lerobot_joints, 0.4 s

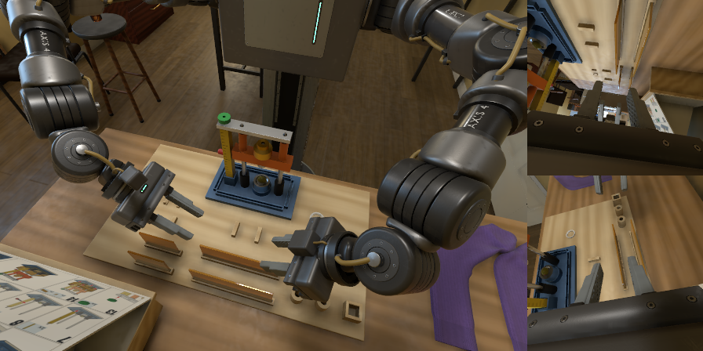R joints 103 24 -125 79 -10 38 -99, 636 -55 983, 0 77 -64, 100 0 0, 38. L joints 103 21 -123 62 -30 56 -121, 655 110 991, -14 -68 -72, 98 -19 -1, 37. Torso joints 704. Base. Camera 829 128 1442, -59 -14 -80, -26 96 2
{"right_j1.pos": 103.3, "right_j2.pos": 24.1, "right_j3.pos": -125.2, "right_j4.pos": 78.8, "right_j5.pos": -10.2, "right_j6.pos": 37.7, "right_j7.pos": -98.7, "right_grip.pos": 35, "left_j1.pos": 103.2, "left_j2.pos": 20.6, "left_j3.pos": -122.9, "left_j4.pos": 62.3, "left_j5.pos": -30.3, "left_j6.pos": 56.5, "left_j7.pos": -120.7, "left_grip.pos": 34, "t1.pos": 703.8, "forward.pos": 0.0, "left.pos": 0.0, "turn_left.pos": 0.0}

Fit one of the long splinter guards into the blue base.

{"right_j1.pos": 103.3, "right_j2.pos": 24.3, "right_j3.pos": -125.3, "right_j4.pos": 78.8, "right_j5.pos": -10.1, "right_j6.pos": 37.8, "right_j7.pos": -98.8, "right_grip.pos": 35, "left_j1.pos": 88.5, "left_j2.pos": 20.7, "left_j3.pos": -118.0, "left_j4.pos": 52.2, "left_j5.pos": -22.3, "left_j6.pos": 51.3, "left_j7.pos": -119.3, "left_grip.pos": 34, "t1.pos": 703.9, "forward.pos": 0.0, "left.pos": 0.0, "turn_left.pos": 0.0}
